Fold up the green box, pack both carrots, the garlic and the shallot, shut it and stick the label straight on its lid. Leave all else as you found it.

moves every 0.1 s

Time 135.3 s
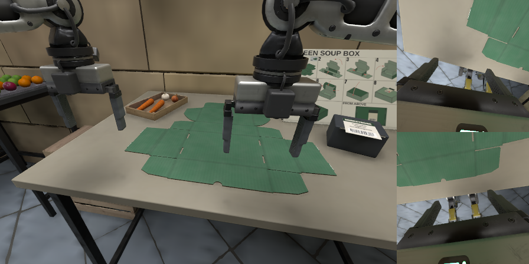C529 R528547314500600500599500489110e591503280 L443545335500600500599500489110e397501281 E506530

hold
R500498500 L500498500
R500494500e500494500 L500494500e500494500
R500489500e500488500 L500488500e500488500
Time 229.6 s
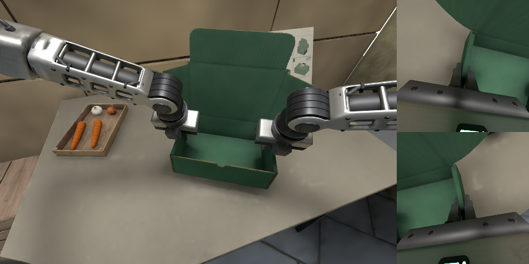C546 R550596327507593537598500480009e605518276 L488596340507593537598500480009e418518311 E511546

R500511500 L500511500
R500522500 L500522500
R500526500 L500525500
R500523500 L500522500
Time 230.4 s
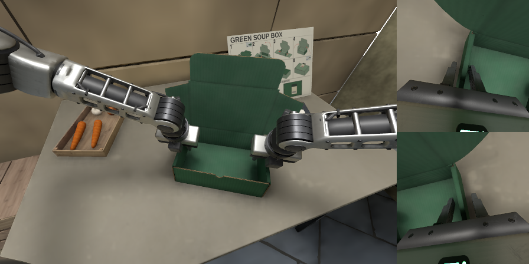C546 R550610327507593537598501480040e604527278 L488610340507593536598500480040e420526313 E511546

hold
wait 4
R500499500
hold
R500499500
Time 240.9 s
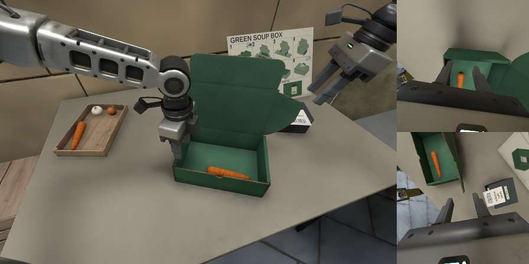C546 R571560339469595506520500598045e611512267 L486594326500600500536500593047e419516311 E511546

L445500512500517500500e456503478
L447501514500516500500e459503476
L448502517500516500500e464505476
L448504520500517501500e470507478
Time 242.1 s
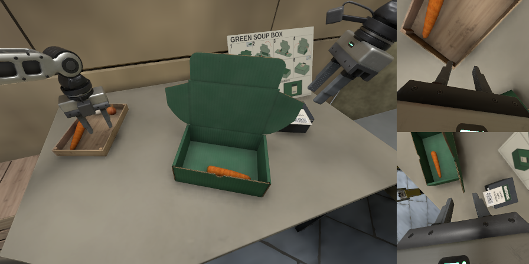C546 R571560339469595507520500598045e611512267 L418599351500600500589500545047e387524288 E511546

L449505522500517500500
L450505522500517501500
L450506522500517501500
L461504517501513500500
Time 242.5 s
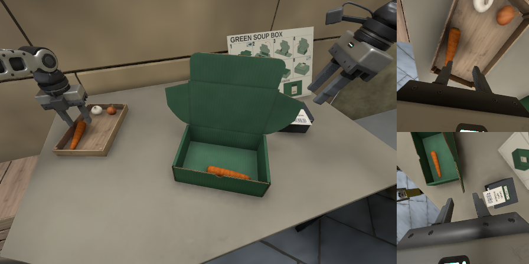C546 R571560339469595507520500598045e611512267 L395601360500600499598500521047e389526291 E511546

L481502508501507500500
hold
hold
hold
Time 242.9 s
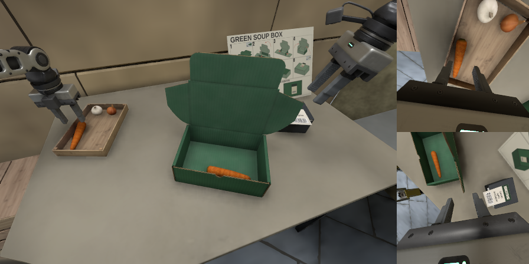C546 R571560339469595506520500598045e611512267 L391601362501600500599499515047e390528292 E511546

L500513499
L500526498500500501500
L500529498
L500526499e505508506
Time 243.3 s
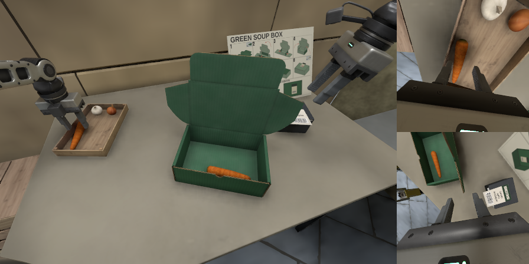C546 R571560339469595506520500598045e611512267 L391610362500600500599500515047e391531293 E511546

L500521500e506506507
L500516500
L500509500
hold
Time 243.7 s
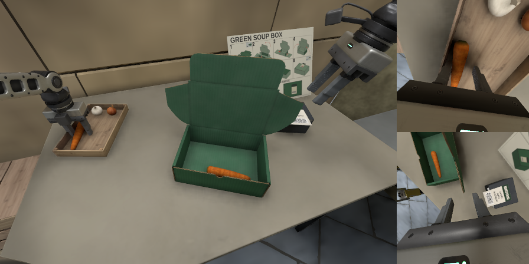C546 R571560339469595506520500598045e611512267 L390618361499600500599501515047e393533295 E511546

hold
L500500500500500500472
hold
hold
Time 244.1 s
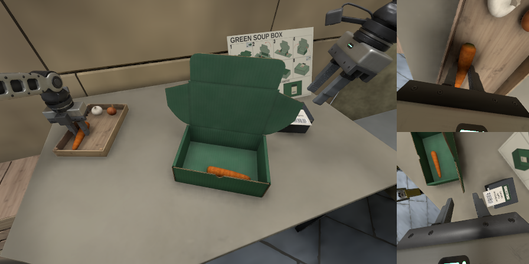C546 R571560339469595506520500598045e611512267 L390618362500600500599500515023e393534295 E511546

hold
hold
L500500500500500500496
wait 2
L501477500
L503455499500499500500
L512450495500493500500
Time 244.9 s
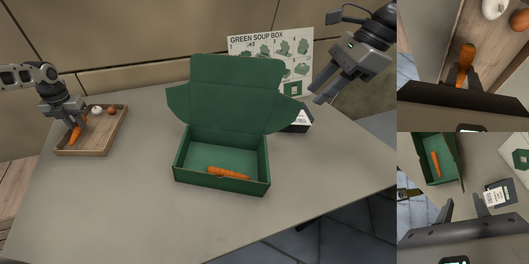C546 R571560339469595506520500598045e611512267 L391608361500600501599500516022e391530293 E511546

L524460491499487500500
L538476487499484500500e494486491
L547489483500482500500e496490494
L551496481500481500500e498494496
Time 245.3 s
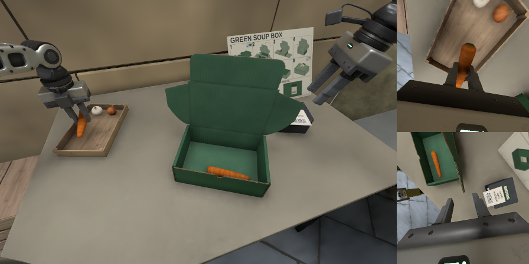C546 R571560339469595506520500598045e611512267 L406596356499600500593501537022e387524289 E511546

L551497481500481499500e502495502
L551496481500481499500e504494504
L552495481500481500500e508495509
L552496481500481500500e511494512
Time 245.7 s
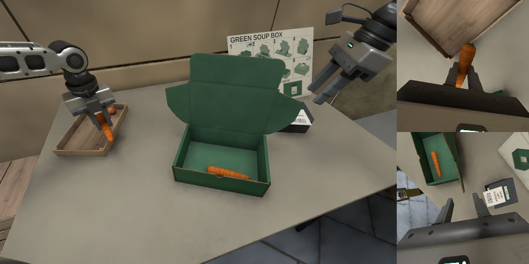C546 R571560339469595506520500598045e611512267 L429594348499600500579501562022e389521290 E511546

L551496482500481499500e514492514
L551496481500480499500e517492516
L551496481500480499500e519492517
L552496483500481499500e524493520
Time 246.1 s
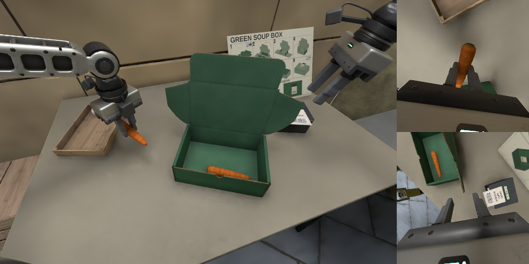C546 R571560339469595506520500598045e611512267 L451593339499600501558500582022e396518297 E511546

L552497485500481500500e529493522
L553498488500481500500e537491524
L554499493500481499500
L554499496500483499500
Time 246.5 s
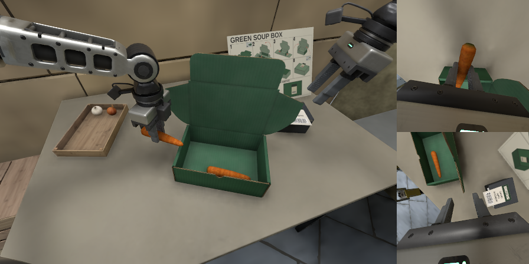C546 R571560339469595506520500598045e611512267 L474592334499600500533500594022e411514307 E511546

L554500496500486500500
L555500496500491500500
L555500497e549501513
L554500497e549500509
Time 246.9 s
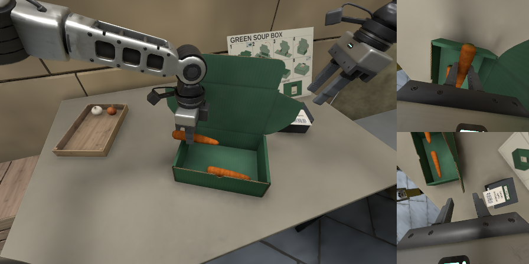C546 R571560339469595506520500598045e611512267 L498592333499600500519500598022e432515315 E511546

L554501497e550504506
L552506497e549508503
L547514497e545512500
L531529498
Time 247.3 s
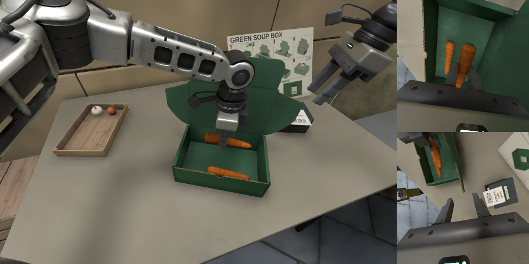C546 R571560339469595506520500598045e611512267 L520595331499600500519501598022e454518316 E511546

L513543499
L502545501
L499539501
L499529500
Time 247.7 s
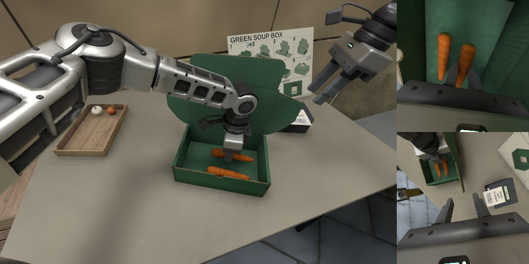C546 R571560339469595506520500598045e611512267 L524613331499600500519500598022e460529316 E511546

L499521500
L499511500
hold
L500501500
